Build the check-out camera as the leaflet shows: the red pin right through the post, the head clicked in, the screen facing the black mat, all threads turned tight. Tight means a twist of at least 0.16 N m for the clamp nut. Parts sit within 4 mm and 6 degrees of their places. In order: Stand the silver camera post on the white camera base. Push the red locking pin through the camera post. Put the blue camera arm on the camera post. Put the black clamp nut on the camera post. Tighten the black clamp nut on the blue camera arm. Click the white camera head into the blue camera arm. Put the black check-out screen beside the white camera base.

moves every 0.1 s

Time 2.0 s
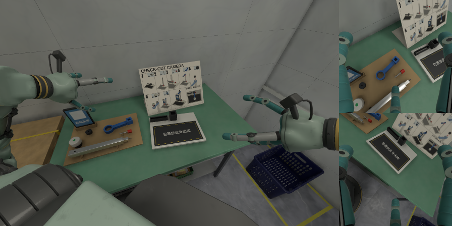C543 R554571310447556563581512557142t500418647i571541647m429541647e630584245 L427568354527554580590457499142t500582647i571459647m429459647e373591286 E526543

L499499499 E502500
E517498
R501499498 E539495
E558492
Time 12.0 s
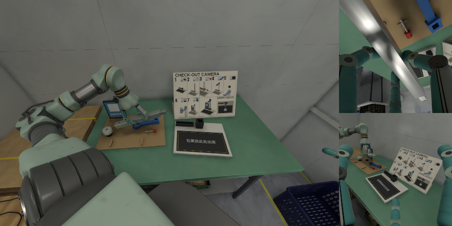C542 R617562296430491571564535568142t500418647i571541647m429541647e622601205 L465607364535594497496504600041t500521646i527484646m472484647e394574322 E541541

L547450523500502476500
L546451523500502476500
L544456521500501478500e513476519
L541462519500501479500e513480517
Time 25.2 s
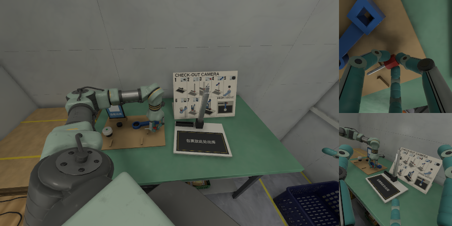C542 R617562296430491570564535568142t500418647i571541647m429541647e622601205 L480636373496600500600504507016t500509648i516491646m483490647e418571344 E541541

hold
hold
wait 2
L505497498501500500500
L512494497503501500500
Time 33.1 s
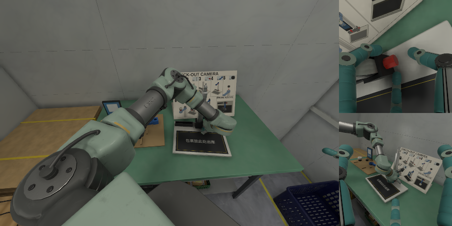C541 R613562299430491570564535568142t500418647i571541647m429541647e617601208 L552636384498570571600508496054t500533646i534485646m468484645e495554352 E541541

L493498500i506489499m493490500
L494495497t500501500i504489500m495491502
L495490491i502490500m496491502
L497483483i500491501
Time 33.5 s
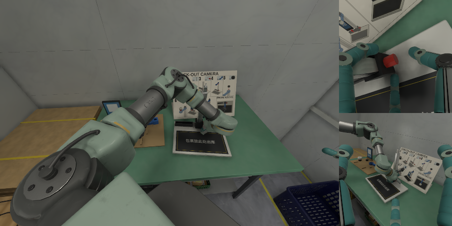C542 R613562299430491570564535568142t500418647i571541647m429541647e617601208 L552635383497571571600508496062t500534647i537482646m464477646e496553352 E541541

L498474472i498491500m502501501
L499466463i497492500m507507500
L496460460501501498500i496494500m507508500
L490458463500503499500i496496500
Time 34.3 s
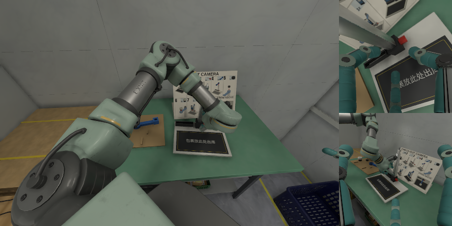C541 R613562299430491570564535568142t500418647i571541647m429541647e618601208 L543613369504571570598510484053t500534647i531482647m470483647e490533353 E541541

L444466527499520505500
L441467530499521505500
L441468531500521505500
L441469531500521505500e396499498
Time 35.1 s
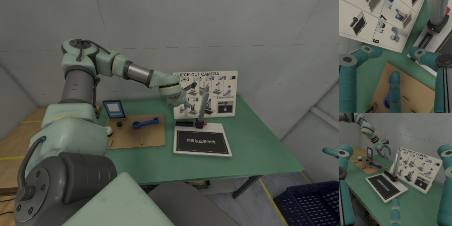C542 R617561296430491570564535568142t500418647i571541647m429541647e622601205 L512597383524577559579520442052t500534647i529483647m470483647e433531349 E541541

L440517515486520516500e443534482
L440526512483520519500e458531485
L439532510481520519500
L439535509480520519500
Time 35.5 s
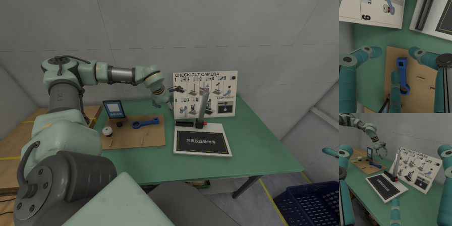C542 R617562296430491571564535568142t500418647i571541647m429541647e622601205 L493606387518590539561521423052t500534647i529483647m470483647e416542344 E541541

L439536509479521518500e485517493
L440536508479522517500e492512496
L443536508480521515500
L449537507481519512500
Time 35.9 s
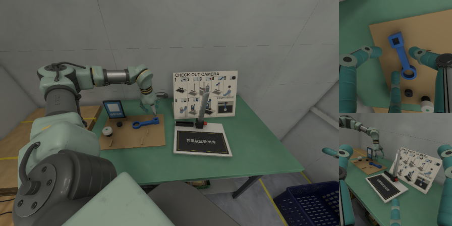C542 R617562296430491571564535568142t500418647i571541647m429541647e622601205 L474618389507599515539511408052t500534647i529483647m470483647e412547341 E541541

L459535506485515510500
L470533503488511507500
L481527502493508505500
L490521500
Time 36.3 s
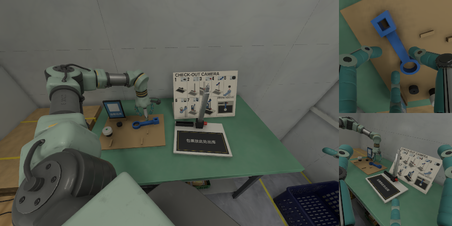C542 R617561296430491571564535568142t500418647i571541647m429541647e622601205 L464629390501600501526501404052t500534647i529483647m470483647e414548343 E541541

L495513499
hold
hold
hold
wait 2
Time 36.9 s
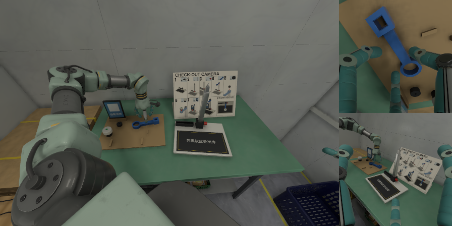C542 R617561296430491571564535568142t500418647i571541647m429541647e622601205 L463632390500600500525500403052t500534647i529483647m470483647e415549343 E541541

hold
L502498498
hold
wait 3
L500502498
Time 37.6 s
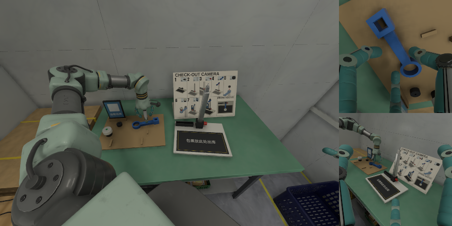C542 R617561296430491570564535568142t500418647i571541647m429541647e622601205 L464632390500600500525500403052t500534647i529483647m470483647e415549344 E541541

L500507498
L501515498
L501520498
L501522498
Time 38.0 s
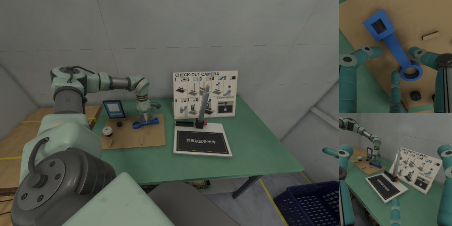C542 R617561296430491570564535568142t500418647i571541647m429541647e622601205 L464635390500600500525500403052t500534647i529483647m470483647e416550344 E541541

L500520498
L500514498
L500508497
L500503497500500499500
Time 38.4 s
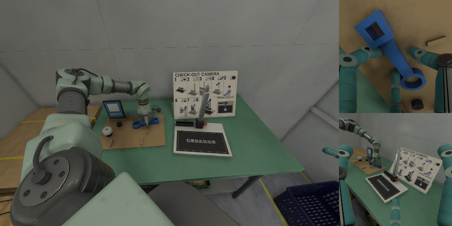C542 R617561296430491570564535568142t500418647i571541647m429541647e622601205 L464641389500600500525500403052t500534647i529483647m470483647e417552345 E541541

hold
hold
L500499499500500500500
hold
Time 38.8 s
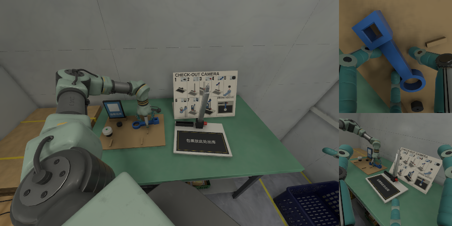C542 R617561296430491570564535568142t500418647i571541647m429541647e622601205 L464642389501600500526500403052t500534647i529483647m470483647e417552345 E541541

hold
L500498499t500485500i498501500m502501500
hold
Lt500486500
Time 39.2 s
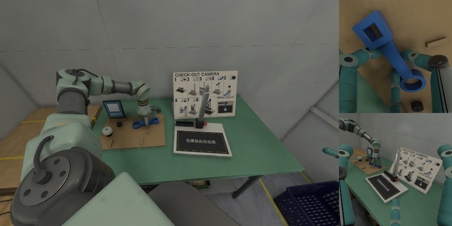C542 R617561296430491570564535568142t500418647i571541647m429541647e622601205 L464642389500600500526500403043t500523647i528483647m471483647e417552345 E541541

hold
Lt500496500
Lt500495499i500502500m501501500
Lt500494498m502502500
Lt500493497i500504500m502504500
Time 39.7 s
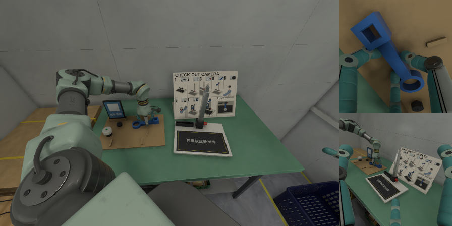C542 R617561296430491570564535568142t500418647i571541647m429541647e622601205 L464642389500600500526500403040t500518647i528483647m472483647e417552345 E541541

Lt500493496i500505499m502505499
Lm502506499
Lt500494496i499506498m502507498
hold
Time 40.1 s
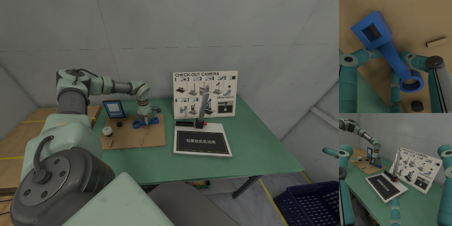C542 R617561296430491570564535568142t500418647i571541647m429541647e622601205 L464642389500600500526500403039t500518646i528484646m473484647e417552345 E541541

hold
hold
L500490498
L500482498
L500474499
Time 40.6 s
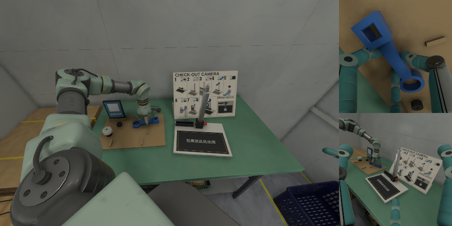C542 R617561296430491570564535568142t500418647i571541647m429541647e622601205 L464640389500600500525500403038t500518646i528485646m473484646e417552345 E541541

L500473499
L500479499
L500487498
hold
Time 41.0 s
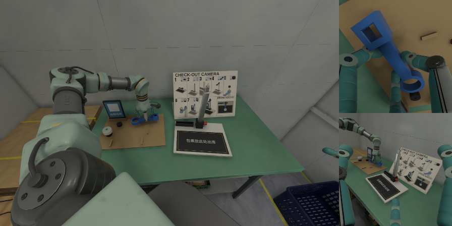C542 R617561296430491570564535568142t500418647i571541647m429541647e622601205 L464634389501600500526500403038t500518646i528485646m473484646e415550344 E541541

hold
hold
L504494499501498499500
L510489498503496498500
L520480498507491497500
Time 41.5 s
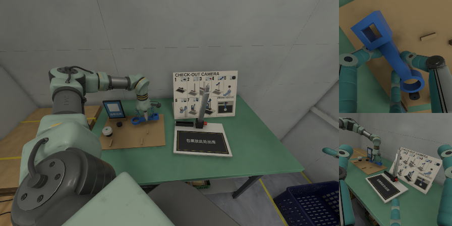C542 R617561296430491570564535568142t500418647i571541647m429541647e622601205 L465633389501600501527500404038t500518646i528485646m473484646e415550343 E541541

L529472497510487495500
L539463496513483493500
L546457495515481491500
L551452495516479490500
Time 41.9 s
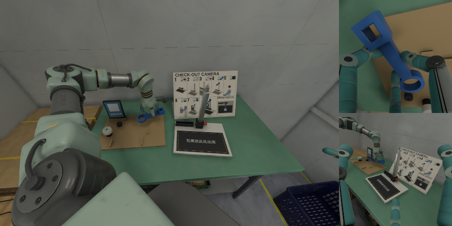C542 R617561296430491570564535568142t500418647i571541647m429541647e622601205 L476623389506599514542510410038t500518646i528485646m473484646e414548343 E541541

L554451494517478488500
L555450495516478487500
L554451494516478486500
L554450493513478486500
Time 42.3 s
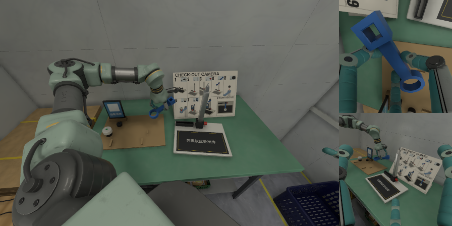C542 R617561296430491570564535568142t500418647i571541647m429541647e622601205 L493608389513593533564518425038t500518646i528485646m473484646e419544346 E541541

L553450491509478487500
L552450487502479489500
L551450483495479492500
L550450480489479495500
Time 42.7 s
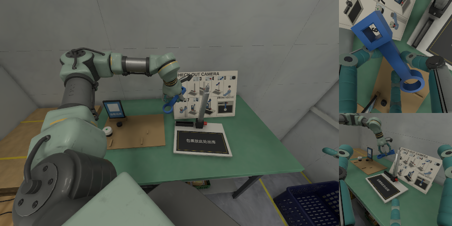C542 R617561296430491570564535568142t500418647i571541647m429541647e622601205 L509593386515589542581513443038t500518646i528485646m473484646e430537350 E541541

L550449476484479497500
L549449474481478499500
L549449473479478500500
L548449473479478501500
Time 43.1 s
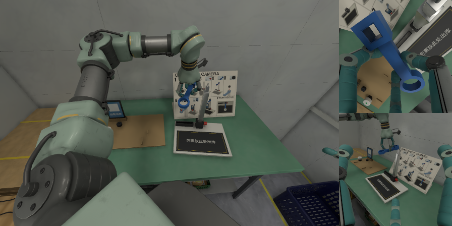C542 R614561299430491570564535568142t500418647i571541647m429541647e619601208 L521578382509596528593502463038t500518646i528485646m473484646e446526355 E541541

L548451474480478502500
L544457476482480503500
L539466479484482503500
L530479483488486503500
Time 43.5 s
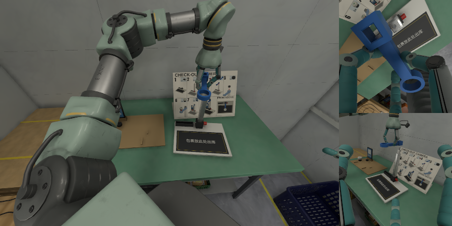C541 R613562299430491570564535568142t500418647i571541647m429541647e618601208 L534565375503599510598499482038t500518646i528485646m473484646e466517352 E541541

L521490488491490502500
L511499493495494501500
L504504496
hold
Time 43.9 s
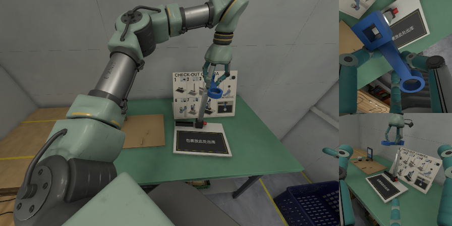C541 R613562299430491570564535568142t500418647i571541647m429541647e618601208 L541562371500600500600500494038t500518646i528485646m473484646e474515351 E541541

hold
hold
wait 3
L498499500
L497500500
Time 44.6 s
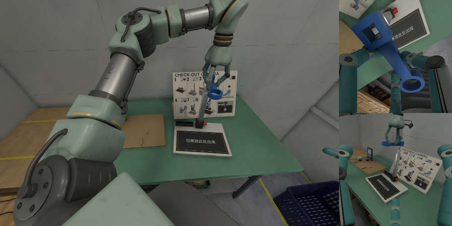C541 R613562299430491570564535568142t500418647i571541647m429541647e618601208 L541563371500600500600500494038t500518646i528485646m473484646e474516351 E541541

hold
hold
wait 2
L498500499
L498501500
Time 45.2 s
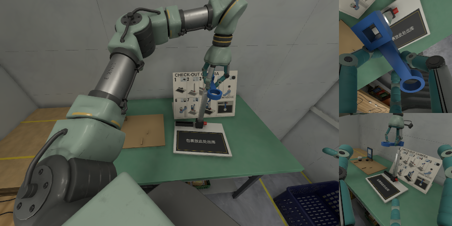C541 R613561299430491570564535568142t500418647i571541647m429541647e618601208 L541564371500600500600500494038t500518646i528485646m473484646e473516351 E541541

L497505500
L498508500
L498511499
L499512499
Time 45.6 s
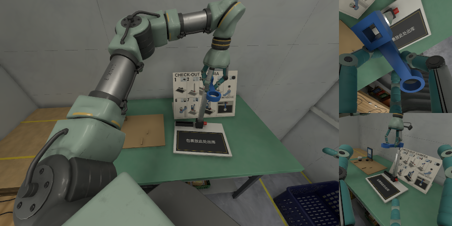C541 R613561299430491570564535568142t500418647i571541647m429541647e618601208 L540566371500600500600500494038t500518646i528485646m473484646e473518352 E541541

L499513499
L499513499
L499511499
L498509499
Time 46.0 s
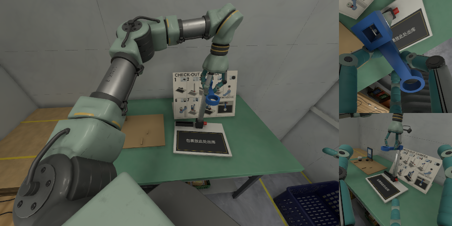C541 R613562299430491570564535568142t500418647i571541647m429541647e618601208 L540571371500600500600500494038t500518646i528485646m473484646e472520353 E541541

hold
L499502499
hold
hold
hold
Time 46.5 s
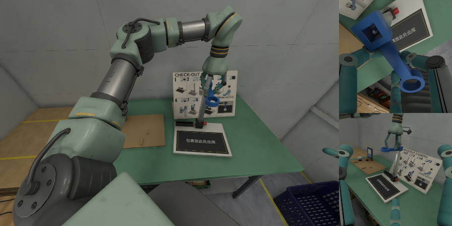C541 R613561299430491570564535568142t500418647i571541647m429541647e618601208 L540572371500600500600500494038t500518646i528485646m473484646e472521354 E541541

hold
L498503499
L499507499500499500500
L499512499
L499514499
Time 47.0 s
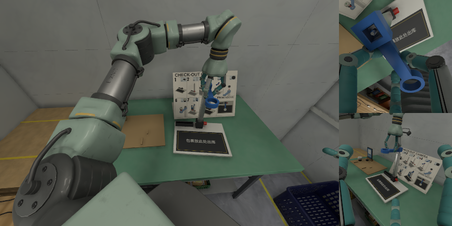C541 R613561299430491570564535568142t500418647i571541647m429541647e618601208 L541575371500600500600500495038t500518646i528485646m473484646e472522354 E541541

L499513499
L499510499
L499505499
hold
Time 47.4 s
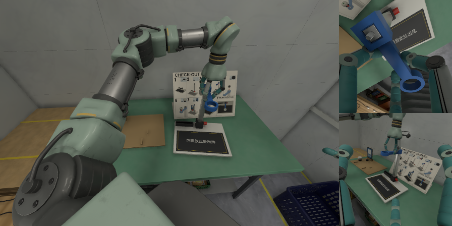C542 R613561299430491570564535568142t500418647i571541647m429541647e618601208 L541578371500600500600500495038t500518646i528485646m473484646e472525355 E541541

hold
hold
Lt500499500i500499500m500499500
Lt500500501i500500501m501500500
Lt500501500i501499500m499500500
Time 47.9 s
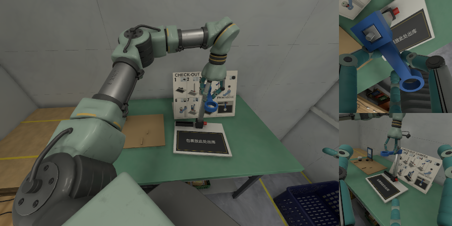C541 R613562299430491570564535568142t500418647i571541647m429541647e618601208 L541578371500600500600500495040t500519647i528484646m472483646e472525355 E541541

Lt500503500i503499500m497500500
Lt500504499i504499500m496499500
Lt500512500i507497500m493497500
Lt500513500i505497500m494497500
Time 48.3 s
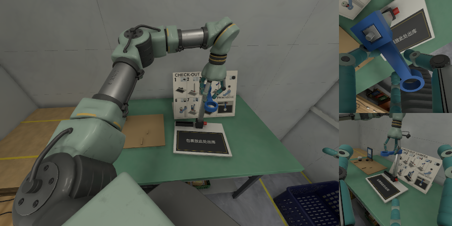C541 R613561299430491570564535568142t500418647i571541647m429541647e618601208 L541578371500600500600500495048t500525646i532483646m469482647e472525355 E541541

Lm498499500
Li499499500m502501500
Li497501500m504502500
L498499499i496502500
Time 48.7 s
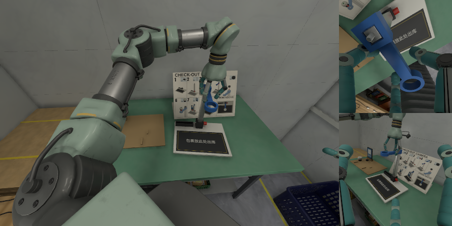C541 R613561299430491570564535568142t500418647i571541647m429541647e618601208 L541578371500600500600500495057t500535647i533481646m468482647e472525355 E541541

L497499499
L496495499
L495489499
L493480500501499500500
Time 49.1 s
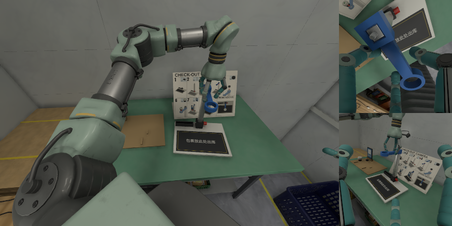C542 R613562299430491570564535568142t500418647i571541647m429541647e618601208 L540577371500600500600500495054t500535647i531482646m469482647e471524355 E541541

L488473500502496500500
L480469501504490499500
L470470502507483497500
L458477503510475496500
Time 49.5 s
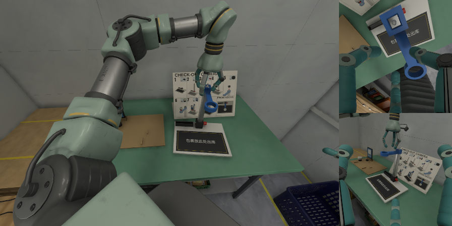C541 R613562299430491570564535568142t500418647i571541647m429541647e618601208 L534568372501600505600499506054t500535647i531482646m469483647e466520354 E541541

L448487505512468494500
L442501506513465493500
L441515506513464491500
L443528506513465490500
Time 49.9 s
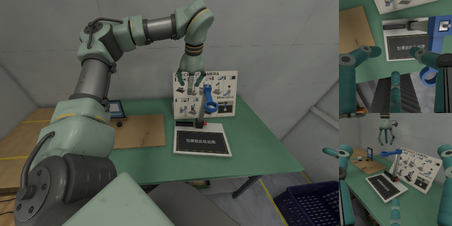C541 R613561299430491570564535568142t500418647i571541647m429541647e618601208 L517568374504598520590488541054t500535647i531482646m469483647e447521354 E541541

L445540505512466489500
L447548505512468489500
L448553504511469488500
L449555504511470487500
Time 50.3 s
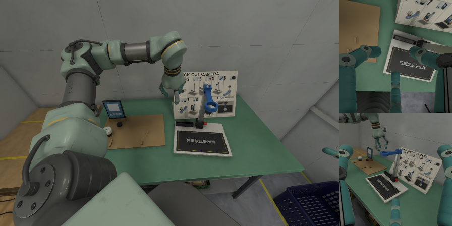C541 R614561299430491570564535568142t500418647i571541647m429541647e619601208 L500584377506593535569470567054t500535647i531482646m469482647e428534353 E541541

L449556504510470485500
L448554504509470484500
L447551505508470484500
L445546505504469484500
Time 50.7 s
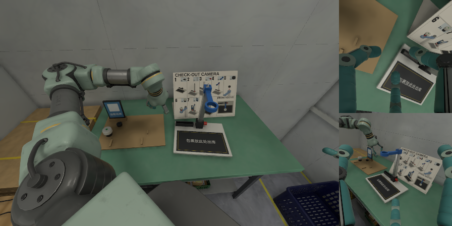C542 R617561296430491570564535568142t500418647i571541647m429541647e622601205 L488601375509588546538454580054t500535647i531482646m469482647e414547343 E541541

L443539506499468485500
L440531507492466485500
L438524508487464485500
L436519509483462486500
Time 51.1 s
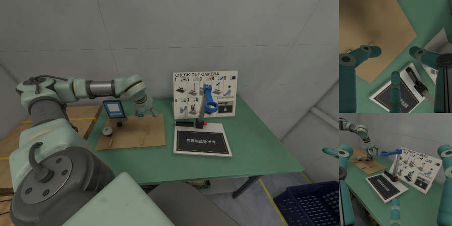C542 R617561296430491570564535568142t500418647i571541647m429541647e622601205 L469611378507590542498458591054t500535647i531482646m469482647e400554332 E541541

L435517510482461487500
L434516510481460489500
L434515510482460491500
L434515509482459493500
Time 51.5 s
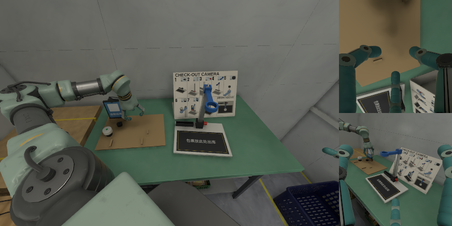C542 R617561296430491570564535568142t500418647i571541647m429541647e622601205 L448617381503597525455479587054t500535647i531482646m469482647e391555323 E541541

L434515509482459495500e494504491
L438517509483460497500e499503497
L443520508484464498500e502503502
L453522506487470499500e504502505
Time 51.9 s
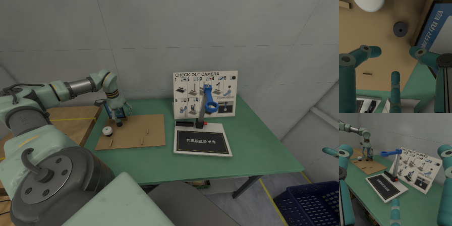C542 R617561296430491571564535568142t500418647i571541647m429541647e623601205 L429623384501600507422496562054t500535647i531482646m469482647e390556321 E541541

L464524504491478500500
L477522502495485501500
L488518500
L496512500
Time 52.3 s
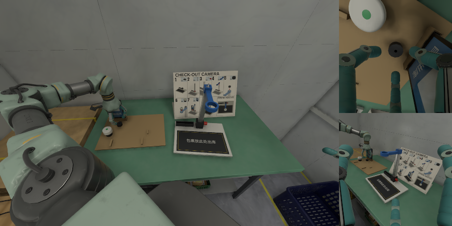C542 R617561296430491571564535568142t500418647i571541647m429541647e623601205 L421631384500600500413500548054t500535647i531482646m469482647e391556322 E541541

L499506499500499500500
hold
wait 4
L501498498
L502497498
